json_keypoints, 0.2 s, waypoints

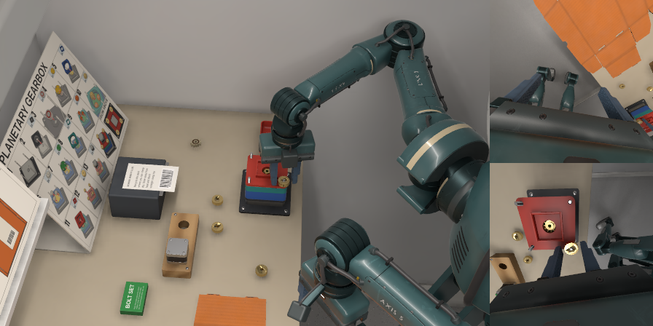R 198 -483 97, 0 0 -100, -91 42 0, 34. L 410 -73 246, 0 0 -100, 0 -100 0, 110. Base. Camera 877 372 1268, -39 -58 -72, -84 54 2
{"right": {"points": [198.9, -483.3, 216.5, 222.9, -494.7, 96.4, 173.8, -471.8, 96.6]}, "left": {"points": [410.0, -73.2, 366.5, 410.0, -138.3, 246.5, 409.9, -8.3, 246.5]}, "base": [0.0, 0.0, 0.000]}

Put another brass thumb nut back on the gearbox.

{"right": {"points": [199.2, -482.8, 218.5, 223.3, -494.0, 98.4, 173.9, -471.6, 98.6]}, "base": [0.0, -0.1, 0.000]}
